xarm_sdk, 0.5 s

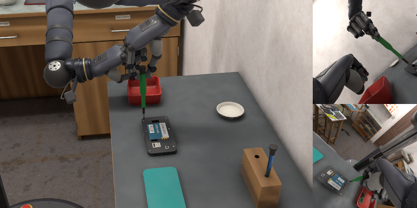R 420 -48 1023, -2 6 -100, -95 -32 0, 1, tips 16 37 124, 16 61 125, 7 45 63, -10 43 56, -22 42 51. L 409 65 961, 83 26 -49, -51 2 -86, 0, tips 21 -44 81, 17 -48 124, 6 -44 74, -10 -40 66, -23 -38 60. Base. Camera 509 -868 1489, -6 83 -56, 100 7 -1
right.set_servo_cartesian([420.2, -47.8, 1023.0, 179.9, 3.4, -71.6])
right.set_gripper_position(12)
right.move_thumb(16.4, 36.6, 124.4)
right.move_index(16.3, 61.2, 124.5)
right.move_middle(6.7, 44.7, 63.1)
right.move_ring(-9.8, 43.1, 56.1)
right.move_little(-21.8, 41.5, 50.9)
left.set_servo_cartesian([409.3, 64.7, 961.0, -119.8, 8.5, -77.7])
left.set_gripper_position(0)
left.move_thumb(21.1, -44.0, 80.6)
left.move_index(17.2, -47.9, 124.4)
left.move_middle(6.1, -43.7, 74.1)
left.move_ring(-10.2, -40.4, 66.4)
left.move_little(-22.6, -38.3, 60.1)
base.move(0.0, 0.0, 0.0)

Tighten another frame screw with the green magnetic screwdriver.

right.set_servo_cartesian([419.2, -46.9, 1022.1, 179.9, 3.4, -71.6])
right.set_gripper_position(0)
right.move_thumb(17.4, 55.6, 117.4)
right.move_index(18.5, 43.9, 118.6)
right.move_middle(6.7, 44.8, 63.1)
right.move_ring(-10.0, 42.4, 55.7)
right.move_little(-21.2, 40.8, 51.5)
left.set_servo_cartesian([409.2, 64.6, 961.0, -119.8, 8.5, -77.7])
left.move_thumb(21.1, -43.9, 80.6)
left.move_index(16.8, -47.8, 125.0)
left.move_middle(5.9, -43.9, 74.8)
left.move_ring(-9.9, -40.3, 66.1)
left.move_little(-22.6, -38.4, 60.0)
base.move(0.2, -0.1, 0.0)
